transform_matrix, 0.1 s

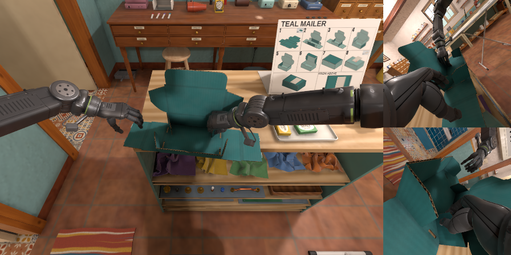R 541 -87 860, 36 -2 -93, 14 99 3, 0, tips 18 38 103, 17 47 105, 3 40 104, -10 36 99, -20 39 91. L 516 204 908, 5 -28 -96, -13 95 -29, 59, tips 13 -3 105, 18 -75 105, 4 -73 105, -11 -74 102, -23 -77 91. Base. Head 0 50. Camera 129 0 1373, 64 0 -77, 0 -100 0
right matrix: -0.922 0.143 0.360 0.541 0.144 0.989 -0.024 -0.087 -0.360 0.030 -0.932 0.860; gripper: 0.000; thumb: 0.018 0.038 0.103; index: 0.017 0.047 0.105; middle: 0.003 0.040 0.104; ring: -0.010 0.036 0.099; little: -0.020 0.039 0.091
left matrix: -0.991 -0.125 0.049 0.516 -0.134 0.950 -0.282 0.204 -0.011 -0.286 -0.958 0.908; gripper: 0.059; thumb: 0.013 -0.003 0.105; index: 0.018 -0.075 0.105; middle: 0.004 -0.073 0.105; ring: -0.011 -0.074 0.102; little: -0.023 -0.077 0.091
base: 0.000 0.000 0.000
head: -0.001 0.872

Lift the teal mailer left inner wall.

right matrix: -0.925 0.143 0.353 0.540 0.143 0.989 -0.026 -0.087 -0.353 0.027 -0.935 0.854; thumb: 0.020 0.075 0.075; index: 0.016 0.020 0.090; middle: 0.005 0.029 0.097; little: -0.024 0.040 0.091
left matrix: -0.955 -0.263 0.139 0.553 -0.298 0.853 -0.428 0.239 -0.006 -0.451 -0.893 0.886; gripper: 0.048; thumb: 0.013 -0.009 0.105; index: 0.018 -0.071 0.105; middle: 0.004 -0.072 0.105; ring: -0.011 -0.069 0.102; little: -0.023 -0.071 0.092
